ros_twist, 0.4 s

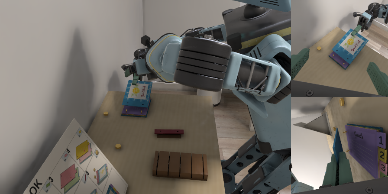R 566 -194 885, -3 96 -29, 5 -28 -96, 2. L 468 70 1085, 49 -65 -58, -83 -55 -7, 110. Base. Camera 270 978 1537, 17 -84 -52, -98 -19 -2

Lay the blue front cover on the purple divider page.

right_twist: {linear: {x: 0.010, y: -0.013, z: -0.003}, angular: {x: -0.02, y: 0.07, z: -0.02}}
right_gripper: {position: 0.000}
left_twist: {linear: {x: 0.000, y: 0.000, z: 0.000}, angular: {x: 0.00, y: 0.00, z: 0.00}}
left_gripper: {position: 0.110}
cmd_vel: {linear: {x: 0.000, y: 0.000}, angular: {z: 0.000}}
